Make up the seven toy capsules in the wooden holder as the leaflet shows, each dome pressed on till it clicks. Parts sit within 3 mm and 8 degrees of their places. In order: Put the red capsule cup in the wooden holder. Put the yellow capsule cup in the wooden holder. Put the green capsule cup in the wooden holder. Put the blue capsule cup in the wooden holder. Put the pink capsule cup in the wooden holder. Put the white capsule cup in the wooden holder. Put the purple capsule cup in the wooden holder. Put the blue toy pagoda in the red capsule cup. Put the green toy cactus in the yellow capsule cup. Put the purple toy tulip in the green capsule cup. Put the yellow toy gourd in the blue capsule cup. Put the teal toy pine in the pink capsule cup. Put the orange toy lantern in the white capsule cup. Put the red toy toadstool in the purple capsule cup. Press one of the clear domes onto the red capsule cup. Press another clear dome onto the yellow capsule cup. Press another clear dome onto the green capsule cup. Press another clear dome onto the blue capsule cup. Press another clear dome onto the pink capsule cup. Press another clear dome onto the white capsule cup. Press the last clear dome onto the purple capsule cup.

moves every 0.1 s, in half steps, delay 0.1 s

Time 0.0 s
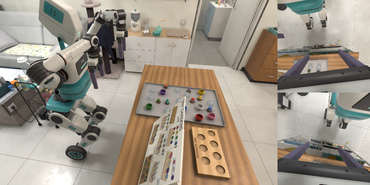C539 R437643451500600500509500600128e395589390 L470627518500600500509500600128e427577577

hold
R500496500 L500496500
R500488500e500488500 L500488500e500488500
R500476500e500474500 L500476500e500474500
R500466500e500464500 L500466500e501464502
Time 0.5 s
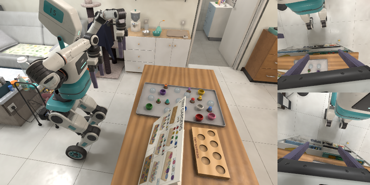C539 R437640451500600500509500600128e395586390 L470624518500600500509500600128e427575576

R500458500e500460500 L500458500e500460500
R500448500e499456503 L500448500e498458497
R500452500e501458502 L500452500e498458497
R500458500e500460500 L500458500e500460500
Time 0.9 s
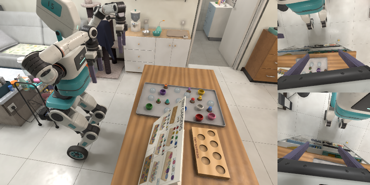C539 R437630451500600500509500600128e395577390 L470614518500600500509500600128e427565576

R500462500e500460500 L500462500e500460500
R500460500e500460500 L500460500e500460500
R500458500e500460500 L500458500e500460500
R500462500e500460500 L500460500e500460500
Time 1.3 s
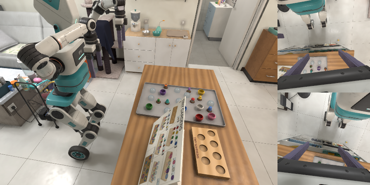C539 R437621451500600500509500600128e395568390 L470605518500600500509500600128e427557576

R500462500e500460500 L500462500e500460500
R500460500e500460500 L500460500e500460500
R500460500e500460500 L500460500e500460500
R500462500e500460500 L500462500e501460502
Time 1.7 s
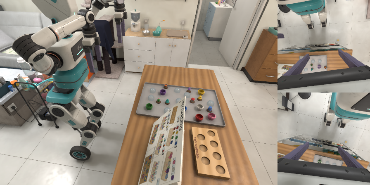C539 R437612451500600500509500600128e395559391 L470596518500600500509500600128e427548576

R500460500e500460500 L500460500e501460502
R500460500e500460500 L500460500e500460500
R500462500e500460500 L500462500e500460500
R500462500e500460500 L500462500e500460500
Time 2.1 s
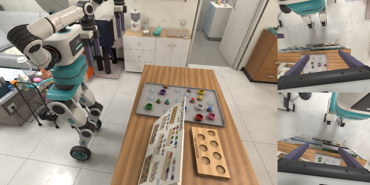C539 R437603451500600500509500600128e395550391 L470587518500600500509500600128e427539576

R500466500e501462497 L500466500e499460503
R500474500e501466497 L500476500e500464504
R500488500e501480497 L500488500e500480504
hold
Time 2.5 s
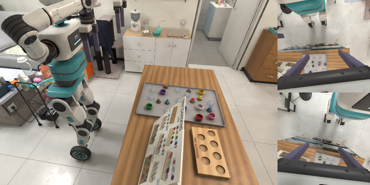C539 R437598451500600500509500600128e395543390 L470582518500600500509500600128e427532577

hold
hold
hold
L500498500
B500500497
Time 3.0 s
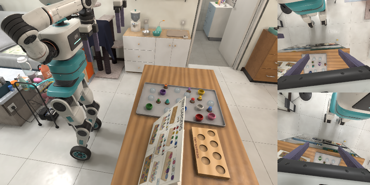C539 R437598451500600500509500600128e395543390 L470582518500600500509500600128e427532577

B500500489
B500500479
B500500468
B500500458
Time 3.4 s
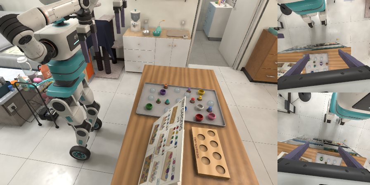C539 R433598447500600500515500599128e388543388 L471582511500600500515500599128e431532573

R499498498 L501500497 B500500450
B500500442
R499500498 B500500435
L499498498 B500500429
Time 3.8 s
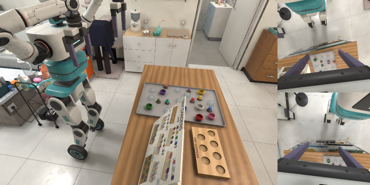C539 R422598435500600500532500595128e367544385 L470582492500600500532500595128e442532559

B500500425
B500500423
B500500422
B500500422
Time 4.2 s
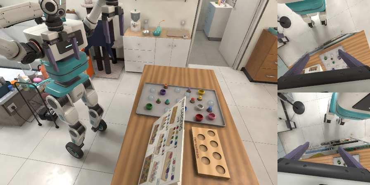C539 R404598423500600500553500585128e339544387 L464582466500600500553500585128e452532538

B500500424
B500500427
B500500432
B500500438
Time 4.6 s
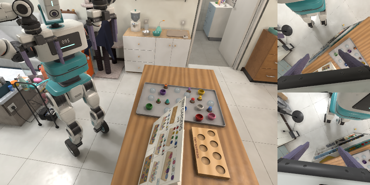C539 R384598415500600500571500571128e313544395 L452582444500600500571500571128e457532517

B500500445
L501500502 B500500453
B500500462
B500500472
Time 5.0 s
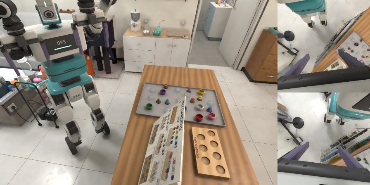C539 R370598413500600500580500560128e297544403 L442582432500600500581500559128e458532503

R503500501 L501500502 B500500483
hold
L503500501 B507500499
B520500500
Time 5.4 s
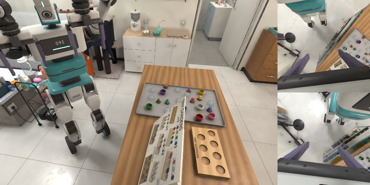C539 R368598413500600500582500557128e295544405 L441582429500600500582500557128e458532500

B534500500
B546500500
B554500500
B559500499
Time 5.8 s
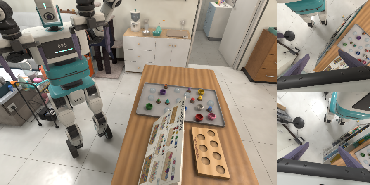C539 R379598397500600500582500557128e305543389 L451582413500600500582500557128e469532484

B561500499
B559500500
B553500500
R499498503 B544500500
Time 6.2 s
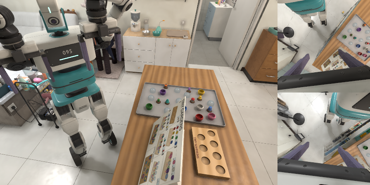C539 R394598375500600500582500557128e320543368 L466582392500600500582500557128e483532463

B532500500
B519500500
hold
B501500500
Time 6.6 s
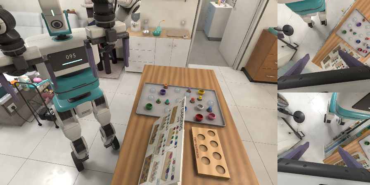C539 R399598367500600500582500557128e325543360 L472582384500600500582500557128e489532455

hold
L500500500 B502500500
B504500500
B506500500
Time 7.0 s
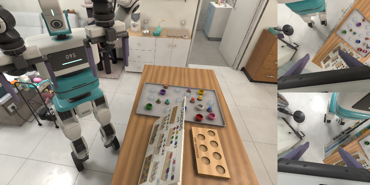C539 R399598367500600500582500557128e326543360 L472582384500600500582500557128e489532455

B507500500
B507500499
B507500499
B508500500
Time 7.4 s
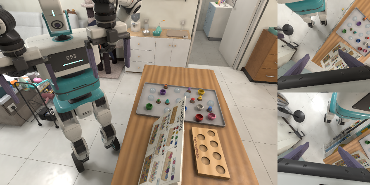C539 R401598365500600500582500557128e327543357 L473582381500600500582500557128e491532452

B509500501
B509500500
B510500500
B510500500
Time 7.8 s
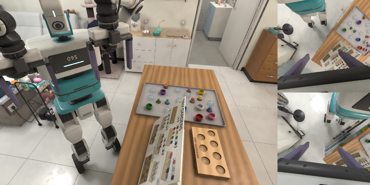C539 R403598361500600500582500557128e329543354 L476582378500600500582500557128e493532449

B510500500
B510500500
B511500500
B511500500
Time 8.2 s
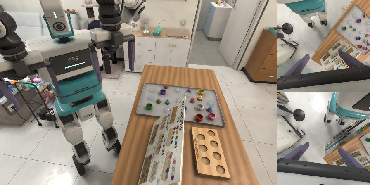C539 R406598358500600500582500557128e332543350 L478582374500600500582500557128e496532445

B511500500
B510500500
B510500500
B509500500
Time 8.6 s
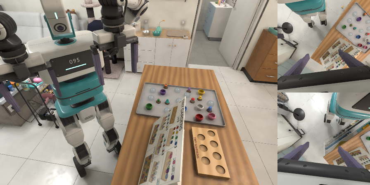C539 R408598354500600500582500557128e335543346 L481582370500600500582500557128e499532441

B509500500
B508500500
B508500500
B507500499
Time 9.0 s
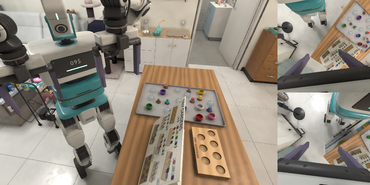C539 R411598351500600500582500557128e337543343 L483582367500600500582500557128e501532438

B506500499
B505500500
B504500501
B503500500
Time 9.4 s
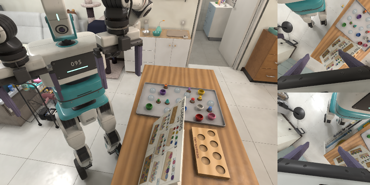C539 R412598349500600500582500557128e338543342 L484582365500600500582500557128e502532436

B502500500
hold
hold
B501500500
B503500500
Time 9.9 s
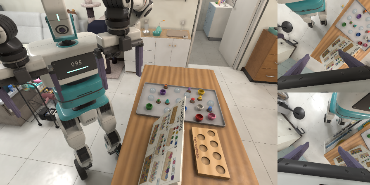C539 R412598348500600500582500557128e338543341 L485582365500600500582500557128e502532436

hold
B503500500
B504500500
B505500500
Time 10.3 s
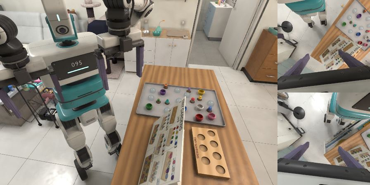C539 R413598347500600500582500557128e339543340 L485582364500600500582500557128e503532434

B505500500
B505500500
B505500500
B505500500
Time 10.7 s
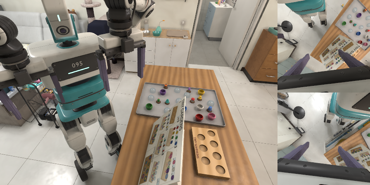C539 R414598345500600500582500557128e340543338 L487582362500600500582500557128e504532433

B504500500
B503500500
B503500500
hold
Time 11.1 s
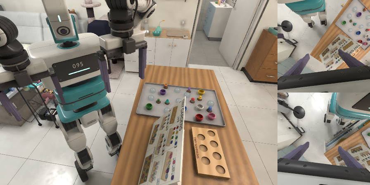C539 R415598344500600500582500557128e341543337 L488582360500600500582500557128e505532431

hold
B500500502
B500500509
B500500519
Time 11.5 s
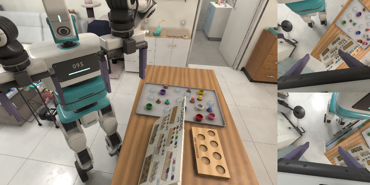C539 R416598344500600500582500557128e343543336 L488582361500600500582500557128e505532432

B500500530
R503500501 B500500539
L501500502 B500500547
L501500502 B500500555
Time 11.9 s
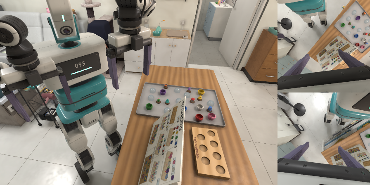C539 R425598345500600500576500565128e355543329 L495582369500600500576500565128e505532443

B500500562
L501500502 B500500567
L501500502 B500500572
B500500576
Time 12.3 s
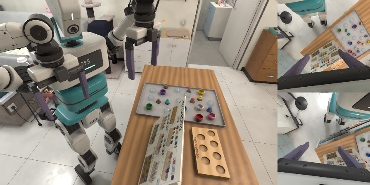C539 R443598350500600500562500579128e378543320 L507582387500600500562500578128e502532463

R501500502 B500500578
B500500579
B500500580
B500500579
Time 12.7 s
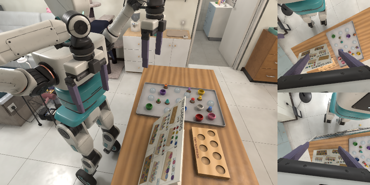C539 R462598361500600500541500591128e407543316 L516582412500600500542500591128e493532485

B500500576
B500500572
B500500567
B500500562
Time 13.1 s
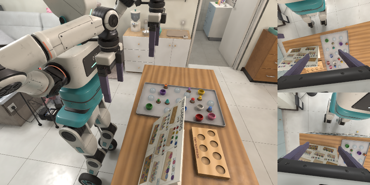C539 R478598375500600500519500598128e433543319 L519582437500600500520500598128e480532502

B500500555
R499500498 B500500548
B500500539
B500500530
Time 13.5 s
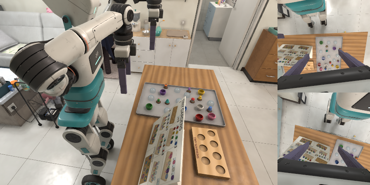C539 R487598387500600500503500600128e451543324 L517582455500600500504500600128e470532512

L501500497 B500500520
B500500511
R501500497
B500500501
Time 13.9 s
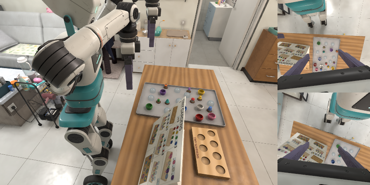C539 R490598391500600500498500600128e455543326 L516582461500600500498500600128e467532514

B500500501
L500500500 B500500503
B500500504
B500500506
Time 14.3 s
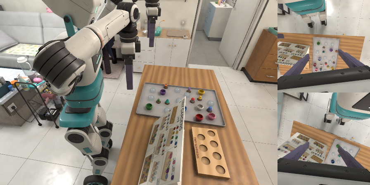C539 R490598391500600500497500600128e456543326 L516582461500600500498500600128e466532515

B500500506
B500500507
B500500508
B500500509
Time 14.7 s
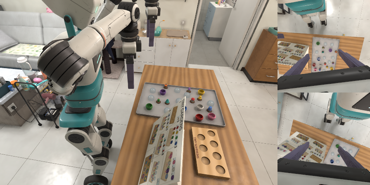C539 R491598393500600500495500600128e458543327 L515582463500600500496500600128e464532516

B500500510
B500500511
B500500511
B500500512
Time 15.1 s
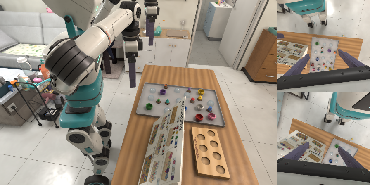C539 R492598396500600500492500600128e462543329 L514582467500600500493500600128e462532518

B500500513
B500500514
B500500514
B500500515
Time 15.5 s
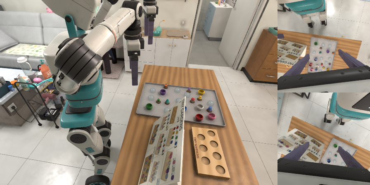C539 R494598399500600500488500599128e466543331 L513582471500600500489500599128e458532520

B500500516
B500500516
B500500516
B500500517
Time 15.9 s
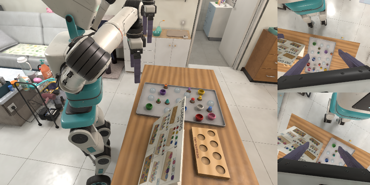C539 R495598403500600500483500599128e471543334 L511582476500600500484500599128e454532522

B500500517
B500500517
B500500517
B500500518
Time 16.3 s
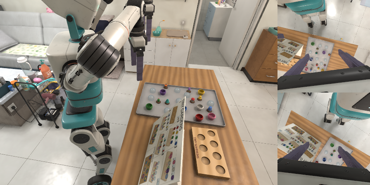C539 R497598408500600500478500598128e477543337 L509582481500600500479500598128e450532525

B500500518
B500500518
B500500518
B500500518
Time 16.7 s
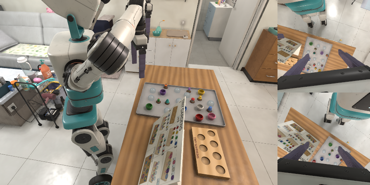C539 R499598413500600500473500596128e482543341 L507582487500600500473500596128e445532527

B500500517
B500500517
B500500517
B500500517
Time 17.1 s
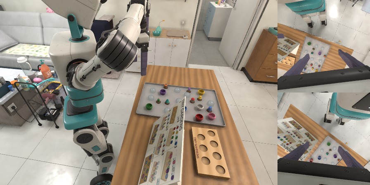C539 R500598418500600500468500595128e487543345 L504582492500600500468500595128e440532529

B500500517
B500500516
B500500515
B500500515
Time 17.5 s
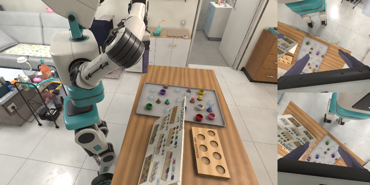C539 R501598422500600500463500593128e491543349 L501582497500600500464500593128e435532530

B500500514
B500500514
B500500513
B500500512
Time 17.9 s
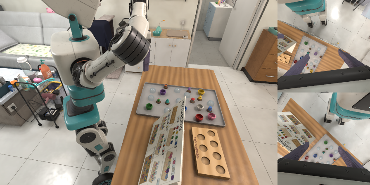C539 R501598426500600500459500591128e495543353 L498582501500600500460500591128e431532531

B500500511
B500500511
B500500510
B500500509
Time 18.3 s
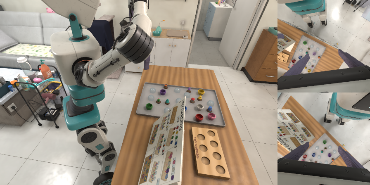C539 R501598429500600500456500590128e498543356 L496582504500600500456500590128e428532532

B500500508
B500500507
B500500506
B500500505
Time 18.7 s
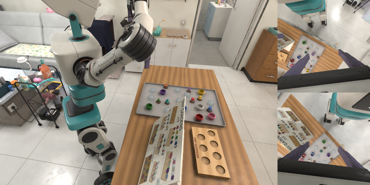C539 R502598432500600500454500589128e500543358 L494582506500600500454500589128e426532532

B500500504
B500500503
hold
B500500501
